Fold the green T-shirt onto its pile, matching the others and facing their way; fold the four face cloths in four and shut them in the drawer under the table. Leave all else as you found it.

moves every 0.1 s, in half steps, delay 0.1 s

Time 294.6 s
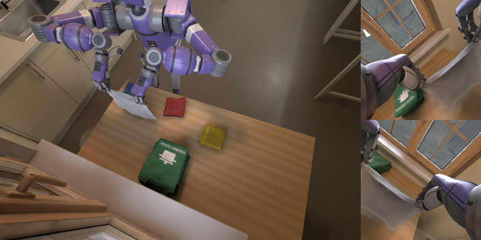C564 R394686389495598483470483406000t515540625i521552626m506551625r488547621e331635441 L439686369490598486557518580000t516461625i522449626m506451624r487453622e531664399

R477530450498500502500 L477530450498498502500
R472532442 L474532442e475514489
R472536442496500501500 L474536440498498502500e473514488
R473536444 L474536442496496501500e473520490
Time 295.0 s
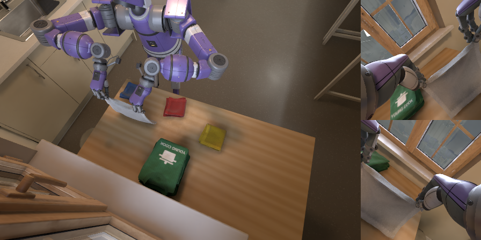C564 R389694379494598482470482406000t515540625i521552626m506551625r488547621e329641440 L434694358489598485557518580000t516461625i522449626m506451624r487453622e526668397

R473540444496500501500 L475540444495496503500e471524492
R475542444 L475542444495496503500e471522492
R477546446496500501500 L477546446
R477546450 L477546450496498501500
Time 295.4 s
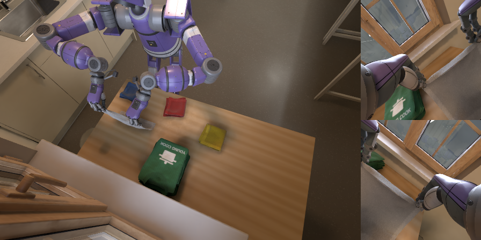C564 R383703366493598480470479407000t515540625i521552626m506551625r488547621e330646438 L429703346488598483554521582000t516461625i522449626m506451624r487453622e519673395

R476550452496500499500e508524487 L477548450496496501500
R478552453496500499500e510522485 L478552453495496503500
R480550455496500501500e512526484 L482552455
R481554459496500501500e512530484 L482554457498498502500
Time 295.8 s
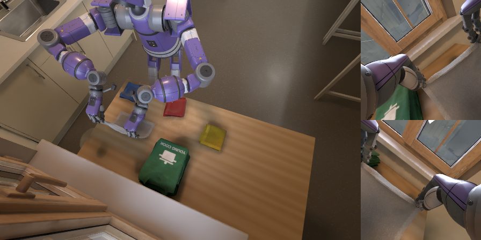C564 R378714356493597478470477407000t515540625i521552626m506551625r488547621e333652435 L424714335487597480552524582000t516461625i522449626m506451624r487453622e512678394

R483556461496500501500e515532482 L481556461496496501500
R483558463e514534484 L483558463496496501500
R485556466496500499500e516532484 L487556466495496503500
R486558470496500501500 L488558470
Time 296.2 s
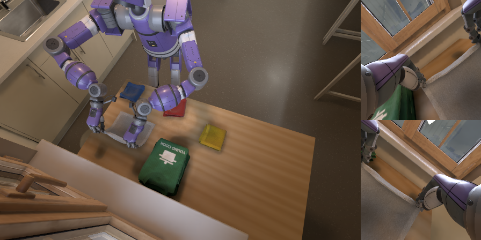C564 R374726347492597476470475408000t515540625i521552626m506551625r488547621e336659431 L420726327487597478550525583000t516461625i522449626m506451624r487453622e504684394

R487556474496500501500 L487556474498498502500
R492534485 L492534483498498502500
R497510495
hold
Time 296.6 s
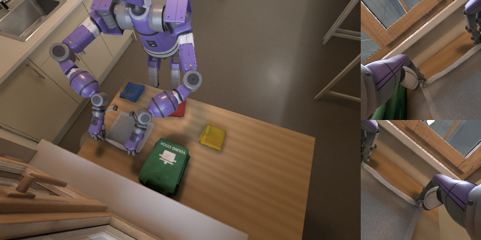C564 R372736342492596474471473408000t515540625i521552626m506551625r488547621e338664429 L418736322486596477548527583000t516461625i522449626m506451624r487453622e499687395

hold
hold
hold
R505478509506502497500 L505480511506498497500
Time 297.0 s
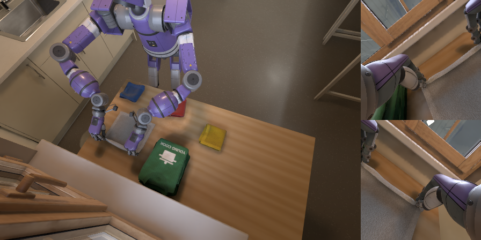C564 R372736342492596474471473408000t515540625i521552626m506551625r488547621e338664429 L418736322486596476548528583000t516461625i522449626m506451624r487453622e500687395

R511458522513504496500 L509460521513496492500
R517452537517506494500e491456505 L515452536516496490500
R522462547519506495500e491460507 L520460547517496490500
R525468552521504493500e488466511 L525466554517494490500
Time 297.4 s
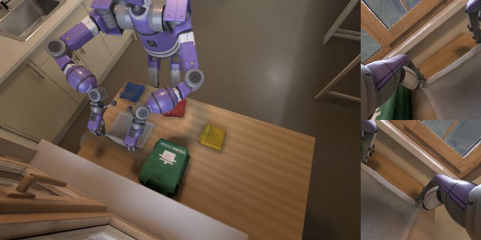C564 R375728349494598483467482407000t515540625i521552626m506551625r488547621e337658430 L421728328492598485547518586000t516461625i522449626m506451624r487453622e502683393

R526476558521504491500e491474509 L526476558520496489500e525474495
R526484560521504491500 L526486560522496489500
R526496558521504493500 L526496560522496489500
R525510554519504495500 L525510556519498491500
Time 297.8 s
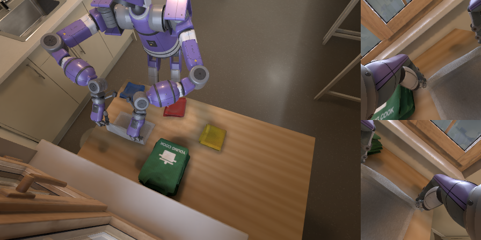C564 R381724363501600500463501407000t515540625i521552626m506551625r488547621e334652432 L427724343500600500544499590000t516461625i522449626m506451624r487453622e508678393

R522516547515502494500 L521516549515498492500
R514512530511500495500 L514514530
hold
L500500500502500500500
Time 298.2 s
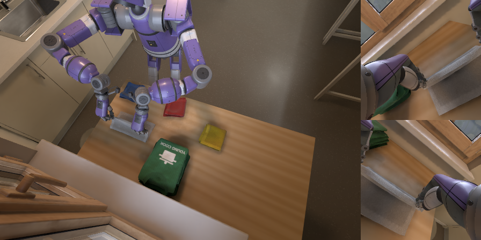C564 R385726371504600508463509408000t515540625i521552626m506551625r488547621e334653433 L430726350504600507543492590000t516461625i522449626m506451624r487453622e511679394

hold
hold
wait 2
R509518519502502500500e503504496 L509518519502498498500
R517536539502504498500e502514498 L519536539
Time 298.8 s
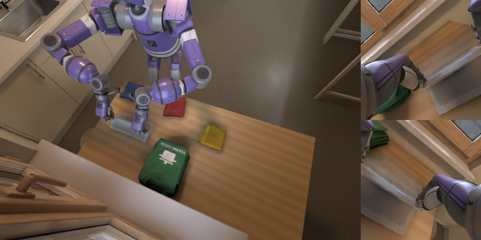C564 R385726371504600508463509408000t515540625i521552626m506551625r488547621e334653433 L430726350504600508543492590000t516461625i522449626m506451624r487453622e511679394

R520546545502504498500e502524498 L522546545502496498500
R519546541500504500500e505526497 L519546541502496500500
R515546534 L516548532500496500500
R511538524498502502500 L509540523498498502500
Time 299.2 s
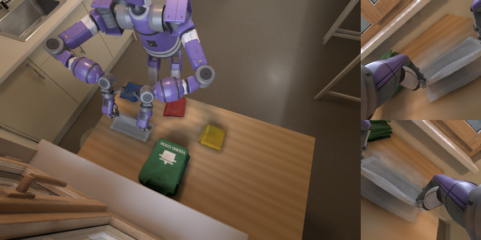C564 R389736380504600509460510409000t515540625i521552626m506551625r488547621e335658432 L435736359504599509541490591000t516461625i522449626m506451624r487453622e516685398

R506536517496500501500 L506536517496500501500
R505528509496500501500 L505528509
R501514504 L501514504
hold
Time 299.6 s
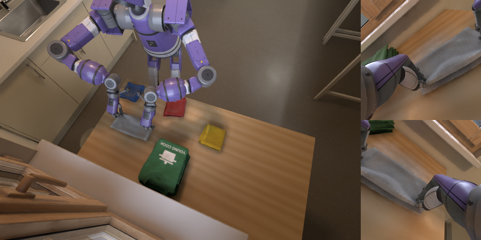C564 R390743383503600507460507409000t515540625i521552626m506551625r488547621e335663432 L436743362503600507540492591000t516461625i522449626m506451624r487453622e518688401

hold
hold
Rt506544473i497473485m499487493 L500500500498500502500t506454472i496528484
Rt504529485i498485493m499497497r499508501 Lt503469484i498516492m499504497r500493500
Rt501498498i500511501m499514500r499518501 L502500500500500500500t500497496i499495498m498488500r500483501
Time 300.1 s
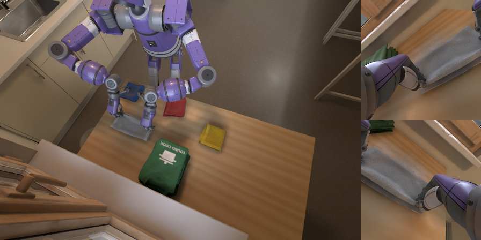C564 R390743383503600507460507409000t515540625i521551626m504550625r488548622e335663432 L436743362503600506540494591000t516461625i522449626m506451624r487453622e518688401

Rt501478500i501522500m500524501r499528501 L500500500t500516500i501482500m498484501r499478500
Rt501473501i502522500m500521501r501520500 Lt500519500i503479500m499477502r501483500
Ri501517498m500514500r501512499 Lt500518501i502485500r501491499
Rt500493500i500506499m500505500 Lt500506500i500495499m500493500
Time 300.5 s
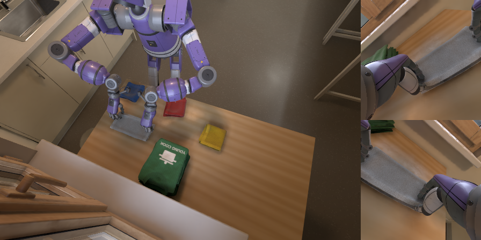C564 R390743383503600507460507409038t515520625i521573626m504573625r487574622e335663432 L436743362503600506540493591030t515475624i521429626m504431625r487430622e518688401

Li500501500m500499500
Lm500501500
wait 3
R502500502 L502500502
R502500502498500502500 L503498505498500500500e504494499
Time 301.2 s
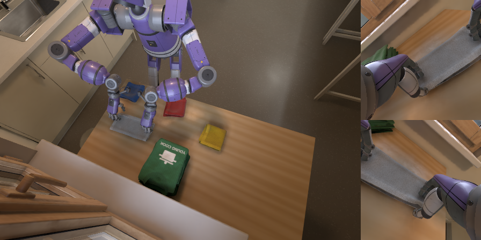C564 R390743383503600507459507409045t515517625i521577625m504576625r488577622e335663432 L436743362503600506540493591035t515478624i521429626m504428625r488428622e518688401

R501496504495500503500 L503496505496500501500
R503492506496500501500 L502492502
R503488506496500501500 L503490505496500501500
R501484504494500503500 L503484506494500503500
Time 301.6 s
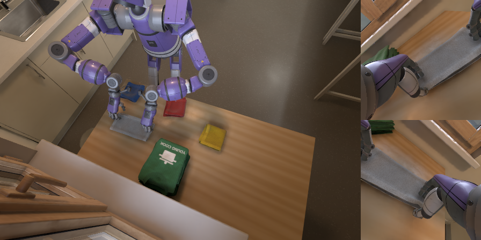C564 R391742384502600504459504409045t515517625i521577625m504576625r488577622e335663432 L436741363502600504541496591035t515478624i521429626m504428625r488428622e520687401

R501478504494498503500 L503478506494500503500
R502466502496492501500e491476505 L501466506496504501500
R500462500498484502500 L503458505498510502500
R496472497498474502500 L514460502500516500500
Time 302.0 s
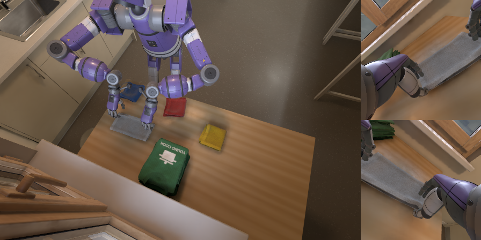C564 R391736384500600500463500407045t515517625i521577625m504576625r488577622e334659433 L437736365500600500542500591035t515478624i521429626m504428625r488428622e523685401

R497486495498466500500 L522466501500522500500
R495494493498464500500 L526470502500526500500
R495494493496464499500 L526470502502526500500
R495494493496464499500e482484528 L526468502502526500500e535462511
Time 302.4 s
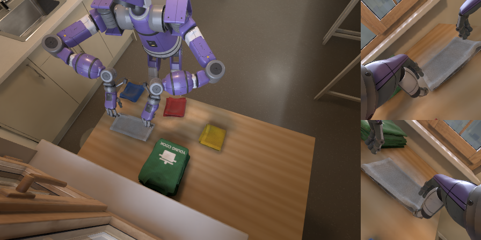C564 R390733383500600498487498401045t515517625i521577625m504576625r488577622e329656440 L442728365500600499557500582035t515478624i521429626m504428625r488428622e530679403

R495496493496466499500 L524470501500526500500
R495494493496466499500 L526470500500524500500
R495496493498464500500 L526470500500524500500
R495494493498466498500 L524468499500524500500
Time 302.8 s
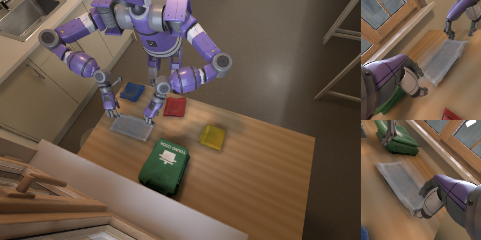C564 R389731382501600495514495401045t515517625i521577625m504576625r488577622e326653445 L447721365500600500572500570035t515478624i521429626m504428625r488428622e537672406

R495494493498466500500 L526470502500526500500
R495494493498466500500 L526472502500526500500
R495496493496466499500e494490511 L526472502502526500500
R495502493496466497500e495494509 L522478499502524500500
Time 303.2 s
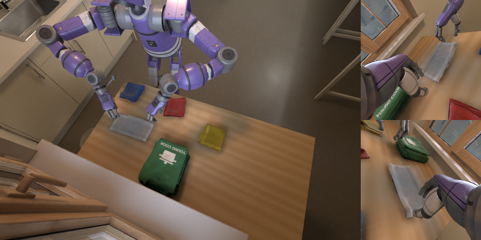C564 R388730380503600494539494408045t515517625i521577625m504576625r488577622e324650448 L453715366500600499584500555035t515478624i521429626m504428625r488428622e542667409

R497510495498468498500e500496500 L518486500500522500500
R497512495498470500500e503490494 L516492500500522500500
R497512495500470500500e510482483 L516492500500524500500
R497510495500472498500e513474480 L514492500500520500500
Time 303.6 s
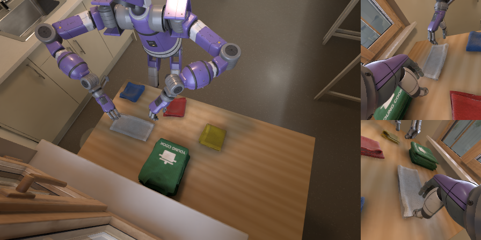C564 R387732379505600494560492420045t515517625i521577625m504576625r488577622e325648446 L457712366500600500592501539035t515478624i521429626m504428625r488428622e544665411

R497508495498476498500e515476478 L512492500500516500500
R495508495498478500500e505496491 L514494500500518498500
R495510493498474500500e493536507 L516492500500520498500
R497512495498470498500 L516492500500522500500
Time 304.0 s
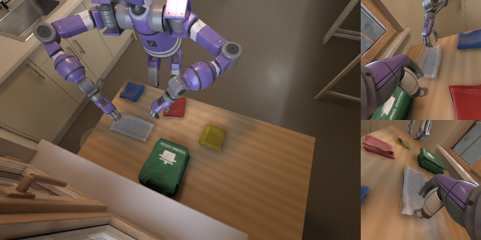C564 R387734378507600494573490432045t515517625i521577625m504576625r488577622e326648444 L460710366500600500597500525035t515478624i521429626m504428625r488428622e545665411

R496512497498468498500 L516490500500522500500
R496512497498468498500 L516492502502522500500
R497510495498468498500 L516490500500524500500
R497510495498474500500 L514492500500520500500
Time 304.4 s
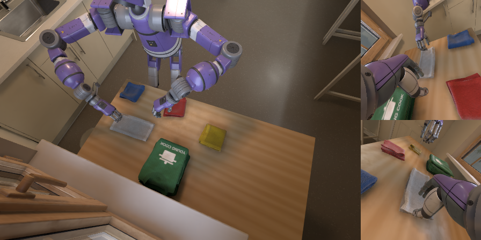C564 R386736377510599495587488451045t515517625i521577625m504576625r488577622e325660446 L463708366500600500600500509035t515478624i521429626m504428625r488428622e545664411

R498506498498486500500 L508496501
hold
hold
hold
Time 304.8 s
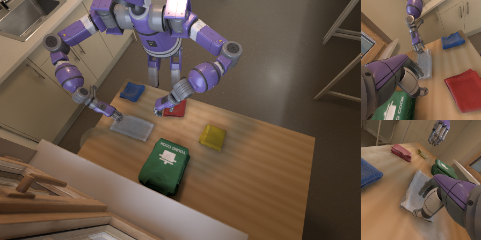C564 R386738377511599495591488460045t515517625i521577625m504576625r488577622e326662445 L465707366500600500600500502035t515478624i521429626m504428625r488428622e545664411

R497506494500498500500
R494514487500494500500
R492518487500492500500
R491520489500494500500
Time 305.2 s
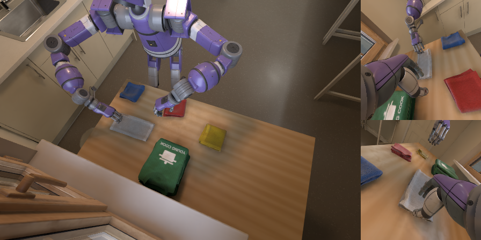C564 R385739375511599495592488462045t515517625i521577625m504576625r488577622e327664443 L465707366500600500600500502035t515478624i521429626m504428625r488428622e545664411

R495518493500496500500
R496518497
R500518500
R500518500
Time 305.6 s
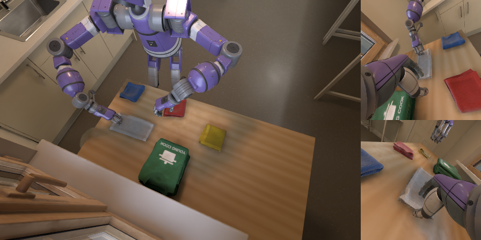C564 R383743374512599496593488465045t515517625i521577625m504576625r488577622e329667442 L465707366500600500600500502035t515478624i521429626m504428625r488428622e545664411

hold
R500506500
Re501496496
Rt499501500
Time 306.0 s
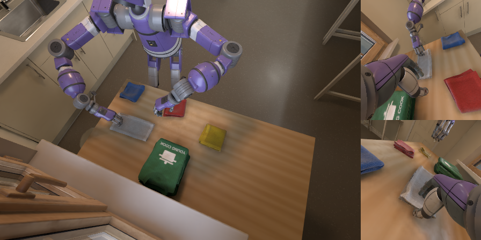C564 R384745374511599496593488465045t516517625i521577625m504576625r488577622e329667442 L465707366500600500600500502035t515478624i521429626m504428625r488428622e545664411

hold
Rt499505500i500497500m500497500r500497500
R502506500498500498500t499506500i500495500m500495500r500495500
R504506499499500496500i500495500m500495500r500495500
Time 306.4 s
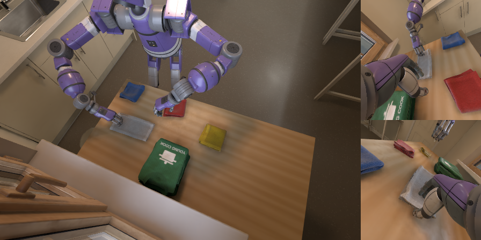C564 R384745374511599496593488465042t516518625i521575625m504575625r488575622e329667441 L465707366500600500600500502035t515478624i521429626m504428625r488428622e545664411

R504506499499500494500t500505500i500495500m500495500r500495500
R504506499497500494500t500505500i500495500m500495500r500495500
R506506499497500494500t500505500i500495500m500495500r500495500
R506508499499500494500t500506500i500495500m500495500r500495500
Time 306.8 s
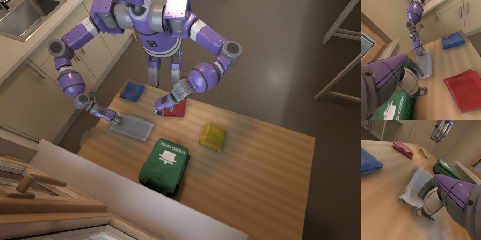C564 R385744373515599494592484465033t515521625i521569625m504568625r488569622e329669442 L465707366500600500600500502035t515478624i521429626m504428625r488428622e545665411

R506508499499500494500t500506500i500495500m500495500r500495500
R506508499497500494500t500507500i500495500m500495500r500495500
R506510499497500494500t500507500i500495500m500494500r500495500
R506510501499500494500t500507500i500495500m500494500r500495500
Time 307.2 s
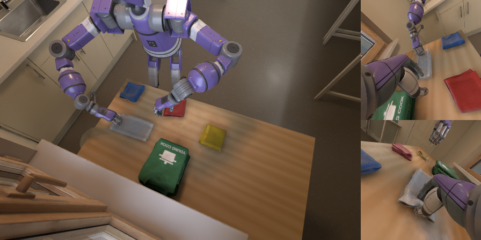C564 R386744373518598493592480465022t515526625i521563626m504563626r488562622e329670443 L465707366500600500600500502035t515478624i521429626m504428625r488428622e545664411

R508510501499500494500t500507500i500494500m500494500r500494500
R508510499497500494500t500507500i500494500m500494500r500494500
R506510499497500494500t500507499i500494499m500494499r500494500
R506510499499500494500t500508499i500493499m500493499r500494500
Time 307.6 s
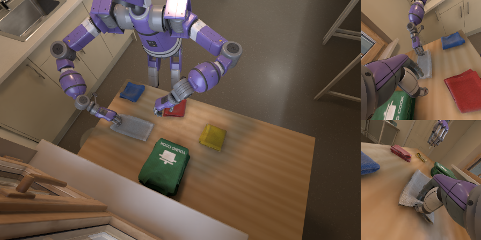C564 R387744372522597491591476466010t515532625i521557626m504556626r488555622e329672443 L465707366500600500600500502035t515478624i521429626m504428625r488428622e545665411

Rt500504499i500493499m500493499r500494500
Rm500493499r500494500
Ri500493499m500497499
Rt501513497i499494498m500495498r500498499
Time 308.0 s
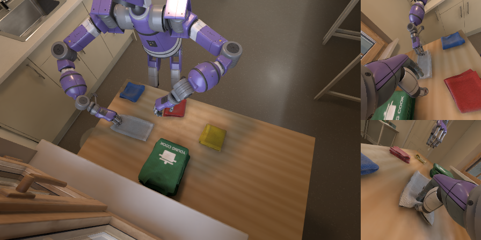C564 R388744372524597491590474466006t515532625i521553626m504553627r487549622e329673443 L465707366500600500600500502035t515478624i521429626m504428625r488428622e545664411

Rt503530488i498485493m501490494
Rt506544477i497476487m501485491
Rt507547473i497473485m502484491
Rt506544474
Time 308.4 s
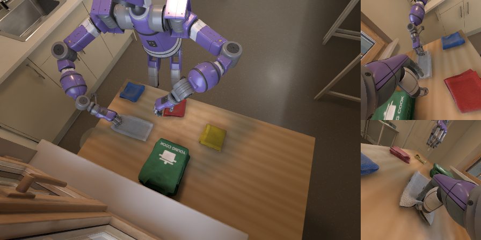C564 R388745372524596490590474466001t516536624i521552626m506552626r487547621e329673443 L465707366500600500600500502035t515478624i521429626m504428625r488428622e545665411

R500506502
R504486501503500506500t505544474i497472485m502484491
R508466497505500511500
R517456492505500511500
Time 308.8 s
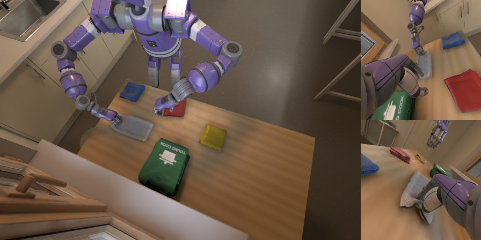C564 R388742372522597492591477466000t516538624i521553626m504550626r487547621e329670442 L465707366500600500600500502035t515478624i521429626m504428625r488428622e545665411

R523458491505500511500e505452478
R517472494
Ri497471485
hold
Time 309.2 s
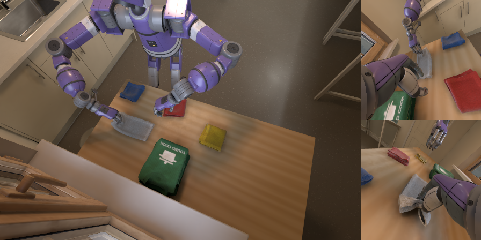C564 R392735371516599494592483465000t517538624i521553626m505550626r487547621e330663439 L465707366500600500600500502035t515478624i521429626m504428625r488428622e545664411

hold
R500500500t505543474
hold
hold
R517484492501500506500
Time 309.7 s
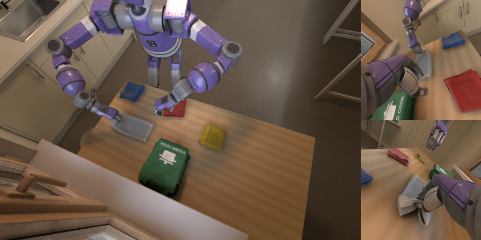C564 R392735371516599494592483465000t517538624i521553626m505551626r487547621e330663439 L465707366500600500600500502035t515478624i521429626m504428625r488428622e545664411

R536470487505500511500
R549466483504500513500
R551472481504500513500
R554478477504500513500e543460451
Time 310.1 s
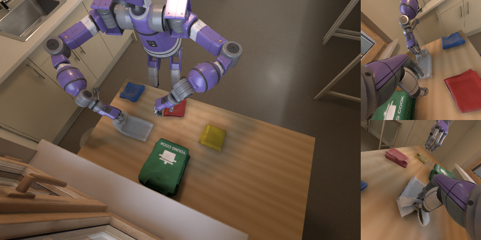C564 R399730368509600497593491465000t517538624i521553626m505550626r487547621e335656431 L465707366500600500600500502035t515478624i521429626m504428625r488428622e545664411

R556486477505502511500e547464452
R560492478505502511500e553470451
R557500480504500513500e557480453
R556506477504500513500m500484491e561486456
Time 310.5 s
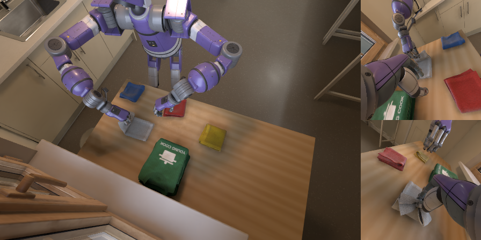C564 R411727363500600500593500464000t517538624i521553626m505550626r487547621e347650421 L465707366500600500600500502035t515478624i521429626m504428625r488428622e545664411

R553514479505500511500e562492460
R549522483505500511500
R543526484502500512500
R536534487504500513500
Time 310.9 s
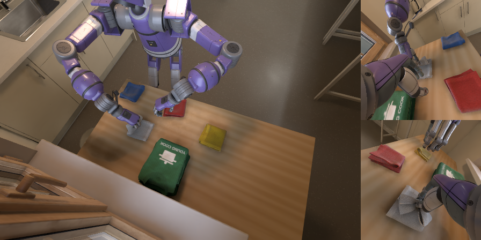C564 R422730359491600504593509464000t517538624i521553626m505550626r487547621e360650413 L465707366500600500600500502035t515478624i521429626m504428625r488428622e545664411

R530536488504500513500
R519540493505500511500
R513540496503500510500e530528490
R506526499
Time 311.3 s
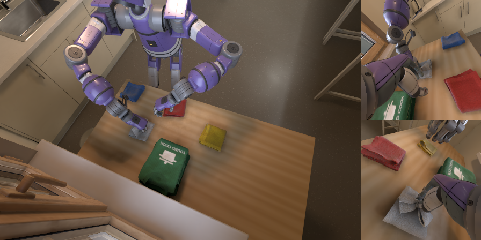C564 R427739357483598507592519465000t517538624i521552626m505550626r487547621e370655409 L465707366500600500600500502035t515478624i521429626m504428625r488428622e545664411

R502508500
hold
hold
Rt505543476m501485492
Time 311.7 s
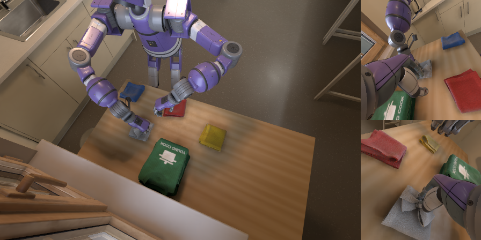C564 R428741357481598507591520465000t517538624i521553626m505550626r487547621e370655409 L465707366500600500600500502035t515478624i521429626m504428625r488428622e545664411

Rt502529486i498484492m500496496r499509502
Rt499498499i500511501m500516500r498522502
Rt499475501i500526500m500528500r499530501
Rt499470501i501523499m501524500r500521499
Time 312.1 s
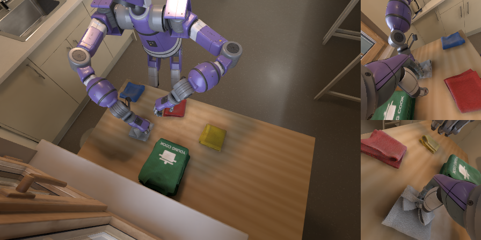C564 R428741357481598507591520465016t516533624i521564627m504565626r486568623e370655409 L465707366500600500600500502035t515478624i521429626m504428625r488428622e545664411

Rt499471499i500520498m500519499r502510498
Rt500490499i500508499m500508499r502507499
Rt500499500
Ri500499500m500499500r500502500
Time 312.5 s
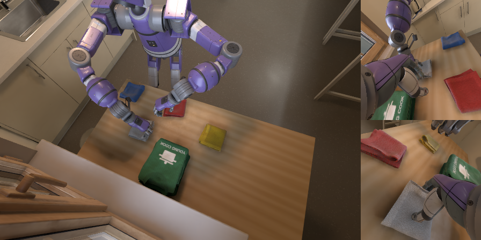C564 R428741357481598507591520465059t515509624i521583626m504582625r488581622e370656409 L465707366500600500600500502035t515478624i521429626m504428625r488428622e545664411

Rt500509500i500495500m500497500r500495500
Rt501516498i500491499m500495499
R500500500499500496500t501516498i500490499m500494499r500495500
R500498500497500492500t500494500i500504500m500503500r500505500
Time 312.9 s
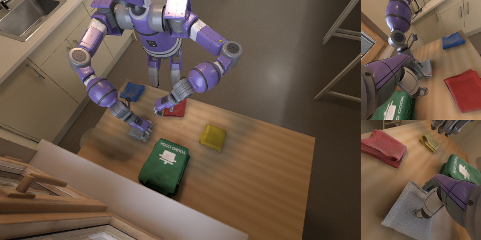C564 R428741357482598506592519465037t516524623i521574625m504577624r488576622e369656409 L465707366500600500600500502035t515478624i521429626m504428625r488428622e545664411

R502496498497500490500
R505496497495500489500
R506494497495500489500
R508494497495500489500
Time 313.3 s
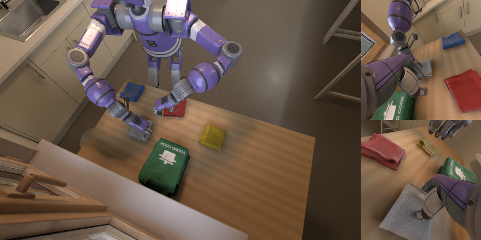C564 R429740357490599504593511464054t515512624i521581625m504582625r488582622e366658410 L465707366500600500600500502035t515478624i521429626m504428625r488428622e545664411

R511492495495500489500
R513490496497500490500
R513486496497500492500
R515482494495500491500
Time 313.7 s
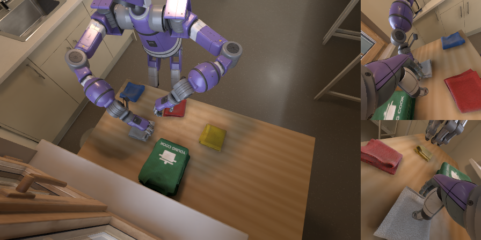C564 R432738356497600501593503464055t515512624i521581625m504582625r488582622e364659411 L465707366500600500600500502035t515478624i521429626m504428625r488428622e545664411

R517480492497500494500
R519474493
R525462491
R528454490
